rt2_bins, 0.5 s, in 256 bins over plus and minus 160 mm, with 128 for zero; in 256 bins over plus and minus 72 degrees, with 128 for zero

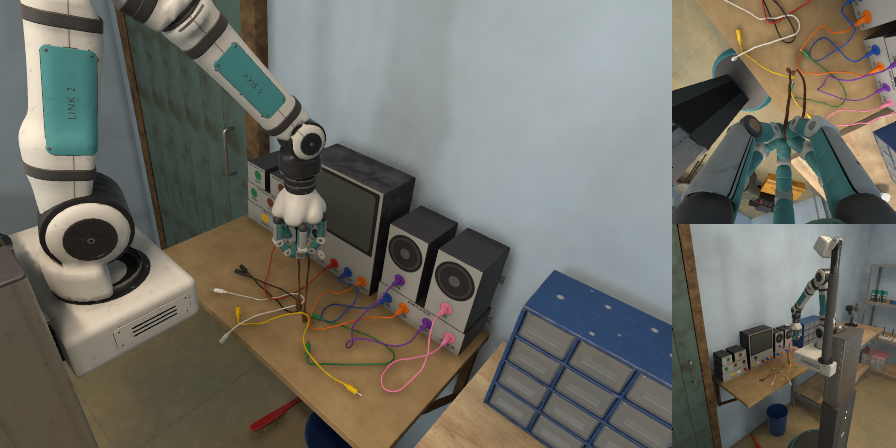R 401 -97 305, 0 -1 -100, 3 -100 1, 3, tips 0 -10 144, 10 -4 143, 6 8 144, -5 7 143, -9 -4 143. Base. Camera -96 -623 853, 63 55 -55, 69 -72 7

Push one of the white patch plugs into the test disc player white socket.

0 140 178 155 127 128 123 255 128 128 128 128 128 128 128 128 128 128 128 128 128 128 128 128 128 128
